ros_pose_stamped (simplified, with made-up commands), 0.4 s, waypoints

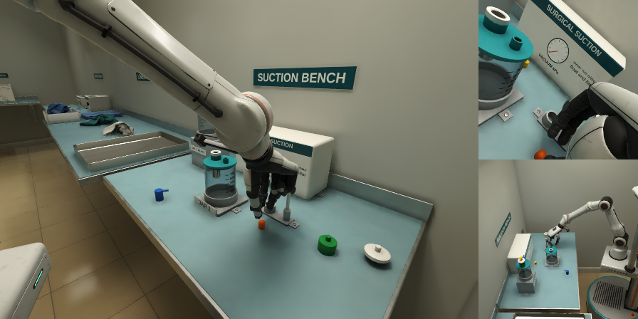R 684 75 73, 3 2 -100, 82 57 4, 27, tips 21 42 177, 34 90 178, 9 91 178, -14 57 94, -31 56 85. Base. Camera 423 -357 393, 38 86 -35, 91 -40 1
pose: {position: {x: 0.6842, y: 0.0755, z: 0.0728}, orientation: {x: 0.461, y: 0.887, z: 0.016, w: 0.010}}
gripper: {position: 0.0267}
thumb: {thumb_x: 0.0213, thumb_y: 0.0424, thumb_z: 0.1768}
index: {index_x: 0.0338, index_y: 0.0903, index_z: 0.1781}
middle: {middle_x: 0.0090, middle_y: 0.0906, middle_z: 0.1781}
ring: {ring_x: -0.0143, ring_y: 0.0570, ring_z: 0.0939}
little: {little_x: -0.0305, little_y: 0.0556, little_z: 0.0846}
base: {forward: 0.0000, left: 0.0000, turn_left: 0.000}

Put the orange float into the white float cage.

pose: {position: {x: 0.6840, y: 0.0755, z: 0.0250}, orientation: {x: 0.461, y: 0.887, z: 0.020, w: 0.011}}
gripper: {position: 0.0263}
thumb: {thumb_x: 0.0216, thumb_y: 0.0428, thumb_z: 0.1762}
index: {index_x: 0.0338, index_y: 0.0905, index_z: 0.1782}
middle: {middle_x: 0.0089, middle_y: 0.0897, middle_z: 0.1778}
ring: {ring_x: -0.0145, ring_y: 0.0572, ring_z: 0.0944}
little: {little_x: -0.0300, little_y: 0.0556, little_z: 0.0851}
